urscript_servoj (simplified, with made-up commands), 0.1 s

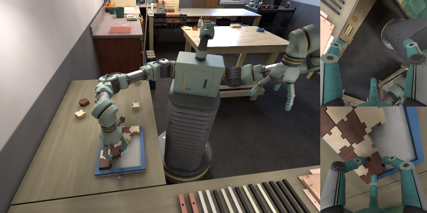R joints 94 42 -80 72 -138 130 114, 582 -329 61, -1 -1 -100, 65 76 -2, 47, tips 0 -31 147, 27 15 146, -28 17 147. L joints 151 57 -107 110 -105 145 -92, 317 311 291, 0 0 -100, 0 -100 0, 142, tips 0 82 147, 71 -41 147, -71 -41 147. Torso joints 250. Base. Camera 982 -50 703, -75 -14 -64, -21 98 3
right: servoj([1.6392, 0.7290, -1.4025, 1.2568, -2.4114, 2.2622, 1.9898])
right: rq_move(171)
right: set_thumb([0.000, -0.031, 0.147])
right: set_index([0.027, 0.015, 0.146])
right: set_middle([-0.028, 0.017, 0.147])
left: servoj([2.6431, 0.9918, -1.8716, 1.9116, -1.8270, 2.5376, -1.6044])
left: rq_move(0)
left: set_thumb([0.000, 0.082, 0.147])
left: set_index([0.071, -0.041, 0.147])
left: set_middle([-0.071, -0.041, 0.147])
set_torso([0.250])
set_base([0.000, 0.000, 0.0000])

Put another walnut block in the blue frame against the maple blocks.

right: servoj([1.6125, 0.7355, -1.3919, 1.2670, -2.4130, 2.2416, 2.0040])
right: rq_move(198)
right: set_thumb([-0.001, -0.017, 0.142])
right: set_index([0.015, 0.008, 0.142])
right: set_middle([-0.013, 0.004, 0.140])
set_base([0.000, 0.000, 0.0001])
